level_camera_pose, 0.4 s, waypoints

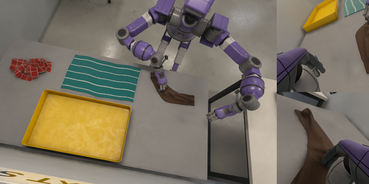R 286 1064 486, 1 100 -1, 45 -2 -89, 61, tips 15 8 125, 21 84 125, 4 84 125, -13 85 122. L 591 954 241, 0 100 0, 94 0 35, 56, tips 15 -11 125, 21 -83 125, 4 -82 125, -12 -83 122. Base. Camera 1882, 11 93 36, 99 -12 0
R572766371501600499545498411061t500500500i500500500m500500500r500500500 L648739310500600500594500535056t500500500i500500500m500500500r500500500 B500500500

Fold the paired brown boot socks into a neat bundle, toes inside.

R571767372501600499544498410041t500504500i500494500m500494500r500493500 L648739310500600500594500535057i500500499m500500501
